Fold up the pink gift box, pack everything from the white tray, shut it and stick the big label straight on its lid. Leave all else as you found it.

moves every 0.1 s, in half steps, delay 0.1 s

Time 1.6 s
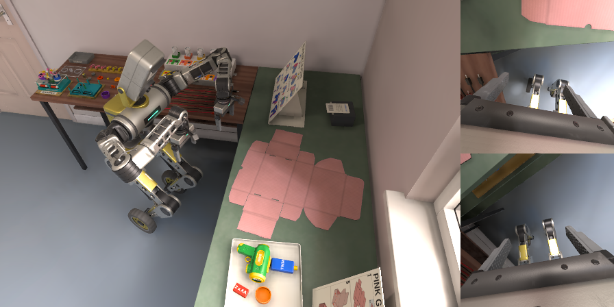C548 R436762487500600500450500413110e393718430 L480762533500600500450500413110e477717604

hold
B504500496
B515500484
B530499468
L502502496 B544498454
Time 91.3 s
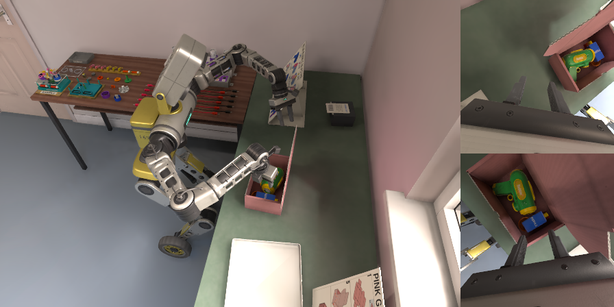C548 R519753432518597518582496443044e451715387 L552751515520587455412496452044e500711599

R476448391524488492500 L522482479495554496500e523506460
R490452393523472490500 L522482479495554496500
R510458403520464490500e503498500 L522482479494552495500
R530464420512464493500e542482516 L523484480495552496500
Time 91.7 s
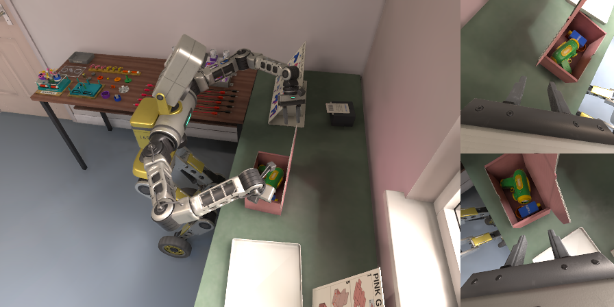C548 R515741409520590538588500453044e437718380 L556746510503585447401497490044e504713591

R566480458493470500500e593468541 L524484482495552496500
R593494491478478507500e622462566 L521484484495550496500
R569498509480486507500 L514490492498532497500
R526500505490496503500
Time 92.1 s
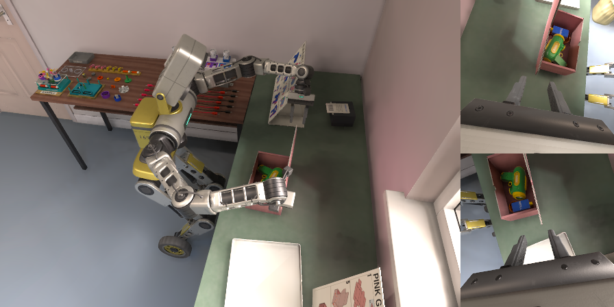C548 R529738401511592537596500471044e453713388 L561743506484583446404499527044e510714576

R503500500
R501500502497500500500
hold
L500500500
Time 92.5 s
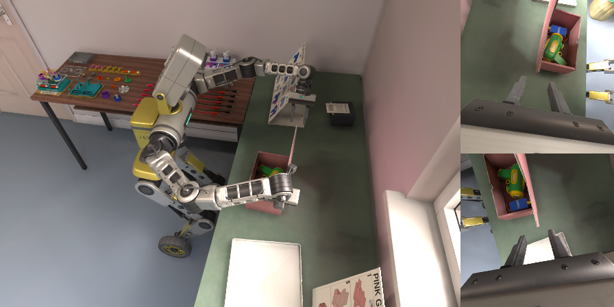C548 R530737402510593535596500472044e457711391 L561743506484583447404500528044e510713573

R501506502500500500486 L498504497500500500486
R505536514 L495526484
R509570526 L493550470
R511586532500502500500 L491562462
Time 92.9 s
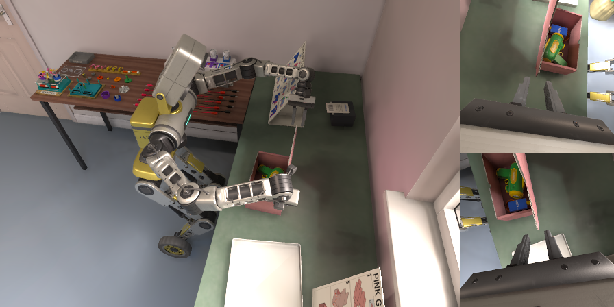C548 R531742404510593534596500472030e457712391 L560746504484583447404500528030e510714573

R511582532500502500486 L490558463498500501486
R507556522e496516495 L492540473
R504528512500500500484e499504498 L496520488500500500484
L498506497
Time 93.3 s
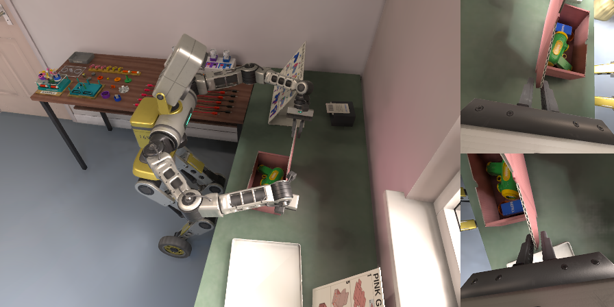C548 R533757409510593534596500471004e456719389 L558757497484583446404499528004e511720572

L499504498
L500504497500500500500
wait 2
R494504505500514500500 L493504500500484500500
R484504509500532500500 L482504503500468500500e487492557
